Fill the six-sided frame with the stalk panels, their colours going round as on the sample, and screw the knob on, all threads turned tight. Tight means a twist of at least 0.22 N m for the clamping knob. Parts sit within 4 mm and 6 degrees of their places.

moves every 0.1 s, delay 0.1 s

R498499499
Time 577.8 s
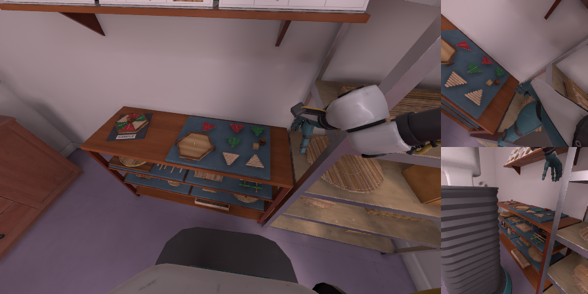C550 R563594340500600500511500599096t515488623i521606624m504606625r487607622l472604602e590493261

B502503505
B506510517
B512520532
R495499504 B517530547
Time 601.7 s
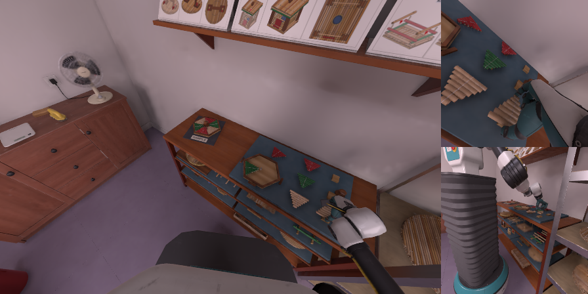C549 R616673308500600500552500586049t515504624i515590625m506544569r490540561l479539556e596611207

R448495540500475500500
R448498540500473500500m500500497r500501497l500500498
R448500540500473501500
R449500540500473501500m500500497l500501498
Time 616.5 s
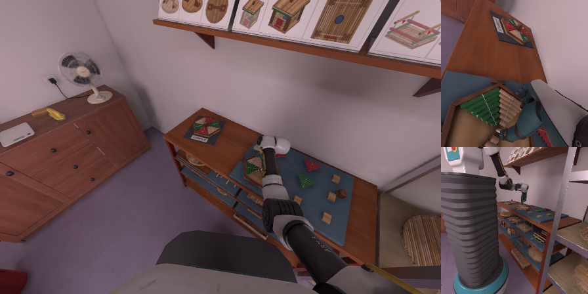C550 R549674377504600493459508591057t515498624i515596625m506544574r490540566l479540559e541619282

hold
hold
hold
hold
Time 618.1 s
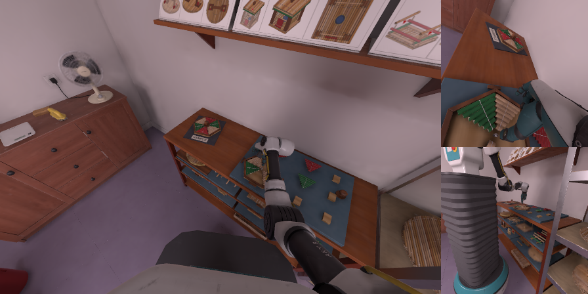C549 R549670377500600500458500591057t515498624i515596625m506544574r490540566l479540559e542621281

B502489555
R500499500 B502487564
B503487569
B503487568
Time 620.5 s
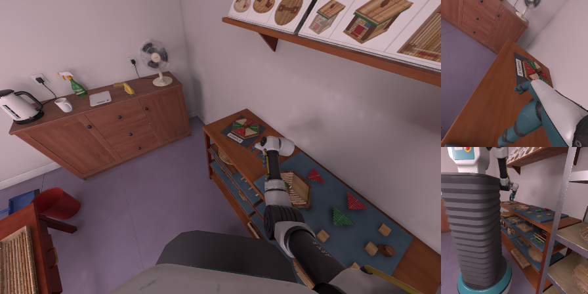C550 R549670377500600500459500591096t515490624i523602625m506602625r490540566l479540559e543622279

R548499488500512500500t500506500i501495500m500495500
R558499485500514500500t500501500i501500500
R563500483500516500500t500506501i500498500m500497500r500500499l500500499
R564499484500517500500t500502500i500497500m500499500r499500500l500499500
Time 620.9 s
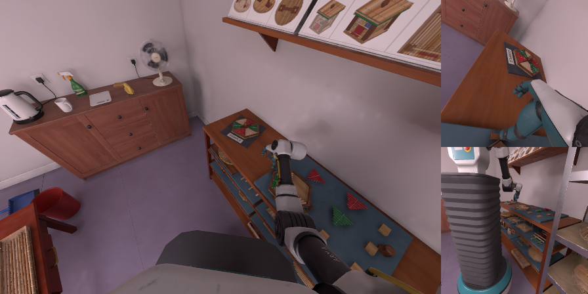C550 R566671373500600499472501596082t515498624i524596625m506594625r490540566l479540559e552624275

R564500483500517500500t500504500i500497500m500498500r500500499
R564499484501516500500t500508501i500496501m500496500r500500498l500500498
R563499483500516499500t500499500i500499500m500501500r500500501l500500501
R564499483500516499500r500500501l500500501
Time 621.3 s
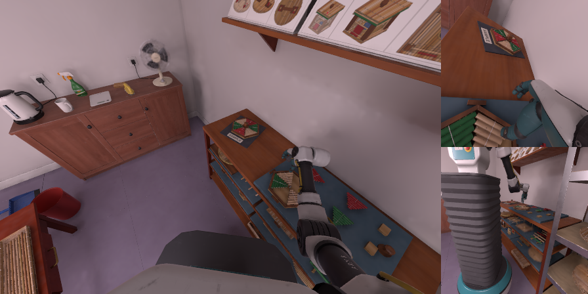C549 R592671367499600500495500600075t515503625i524593626m506592625r490540565l479539559e566623269

R564499484500516499500i500501499
R563499484500516500500
R553498486501514500500i500501500
R540499489501511499500
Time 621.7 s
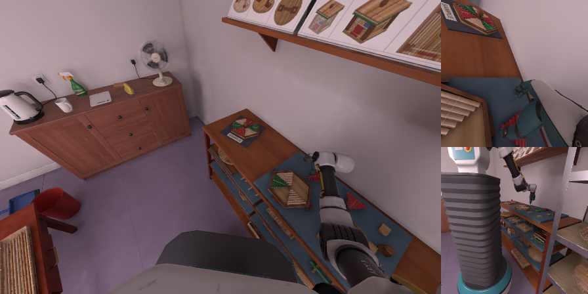C549 R618672361499600500517501599078t515501625i524593625m506593625r490540566l478539560e579619267

R521499493500506499500
R508497497
hold
hold
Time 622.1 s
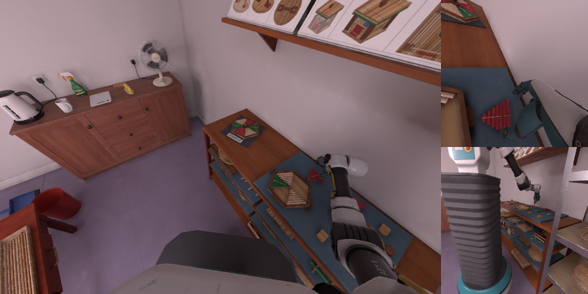C549 R629672359499600500527500596078t515500625i524593625m506593625r490540566l478539560e583616266

hold
R498510499t500494500i500506500m500506500
R498521499
R498527498
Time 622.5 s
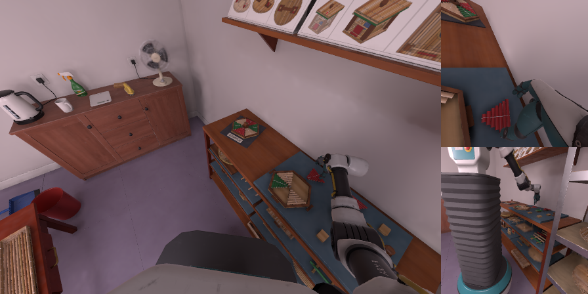C549 R629673359500600500527500596081t515499625i524595625m506595625r490540566l478539560e583616267

R499523498
R499514498
hold
hold
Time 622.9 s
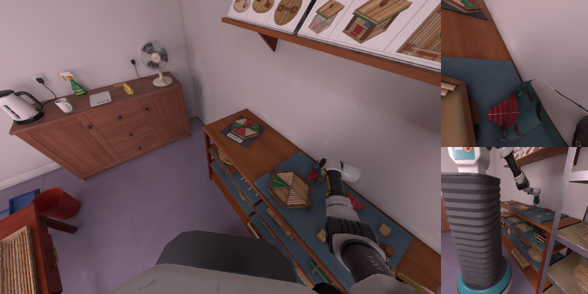C549 R629683358500600500527500596090t515494625i524600625m506599625r490540566l478539560e581616270

hold
hold
R497498500
R495498500
hold
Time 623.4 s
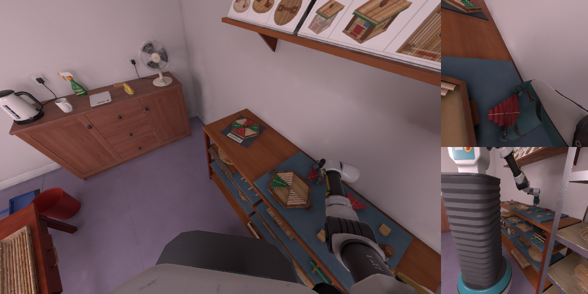C549 R628683359500600500527500596090t515494625i524600625m506599625r490540566l478539560e580616270

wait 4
Rt500504500i500495500m500495500
hold
Ri500495500m500495500
Rt500503500i500495500m500495500
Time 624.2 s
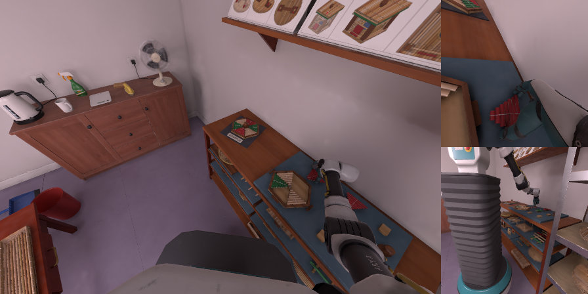C549 R628683359500600500527500596080t515499625i524593625m506594625r490540566l478539560e580616270

Rt500503500i500495500m500495500
Rt500503500i500495500m500495500
Rt500499500i500495500m500495500
Ri500495500m500501500
Rt500499500i500495500m500501500
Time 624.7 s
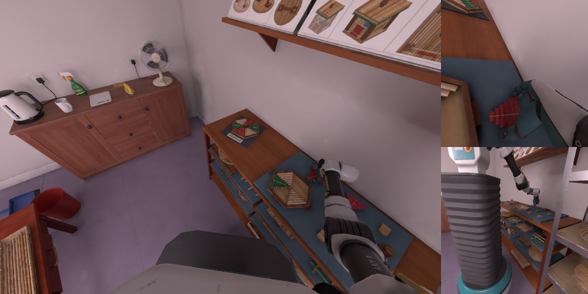C549 R628683359500600500527500596077t515498624i524589625m506591625r490540566l478539560e580616270

Ri500495500
Ri500495500
Ri499499500m500499500
Rt500507501i499499500m500496500r500500499l500500499
Rt500513501i499497500m500494500r500500497l501500497
Rt500515501i499494500m500493500
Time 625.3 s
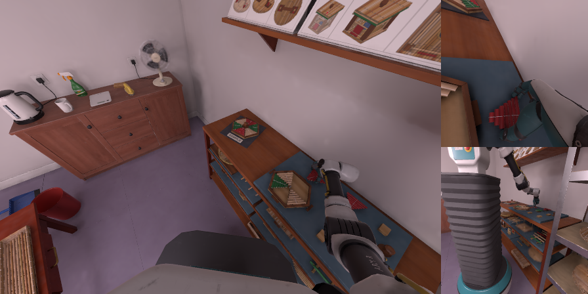C549 R628683359500600500527500596076t515497624i524585625m506591625r490540566l478539560e580616270

Rt501513501r500500497l501501497
R499492499t501512501i499492500m501493500r500500497l501501497
R498480499
R493471498500497499500r500500497l500500498
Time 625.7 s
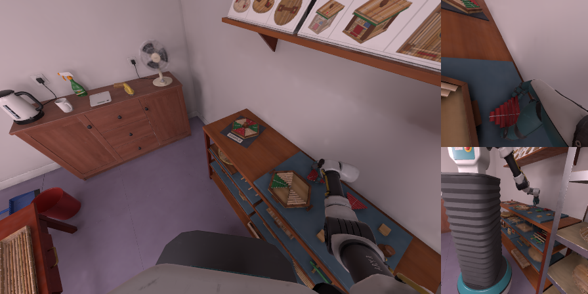C549 R628683359500600500527500596072t515500625i524585625m505590625r490540562l479540556e580617269

R481468495500492499500r500500497l500500498
R467476491500486500500
R457488489500481501500r500501498l500501498
R456497489500481501500
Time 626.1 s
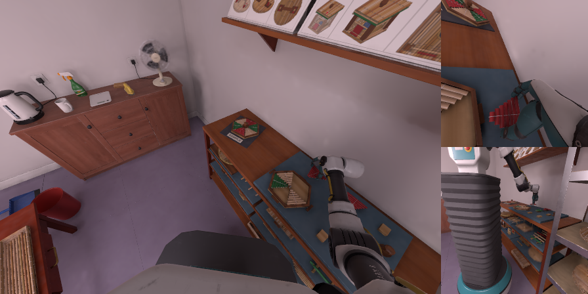C549 R622672357501600500517500598072t515500625i525584626m505589625r490540559l479540553e581620262

R464500492500484501500
R476500495500489500500t501513500r499501499l500501499
R488500498
hold
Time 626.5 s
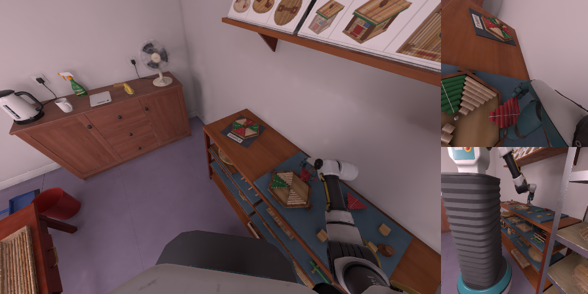C549 R608672354501600500495500600072t515500625i525584626m505589625r490541557l479541552e580623256

R499499499500500501500m501494499r500501499
R499498499
hold
hold
